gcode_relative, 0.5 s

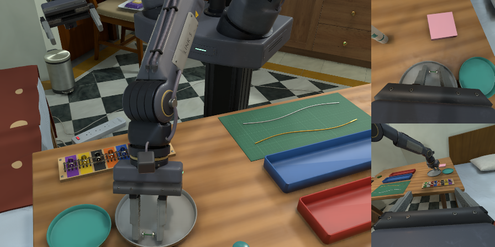R 447 -149 190, 47 83 -28, 84 -52 -13, 110. L 732 284 20, 41 24 -88, 50 -87 0, 30. Camera 1018 539 523, -68 -43 -59, -54 84 0

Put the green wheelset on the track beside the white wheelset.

T2 G91 G1 X-0.4 Y-0.9 Z-0.1 A0.0 B0.1 C0.0 S23.6
